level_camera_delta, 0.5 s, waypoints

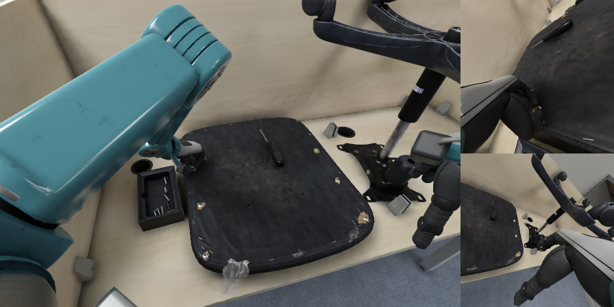R 253 250 174, 0 100 0, 51 0 86, 96, tips 15 -12 123, 21 106 124, 4 106 125. L -115 530 486, 0 100 0, -53 0 -85, 1, tips 18 -34 105, 19 -58 107, 7 -44 68. Camera 596, 0 69 73, 100 0 0

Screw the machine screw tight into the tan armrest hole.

R500501500500500500500 L504502500500636500499t500499500i500503499m500500500
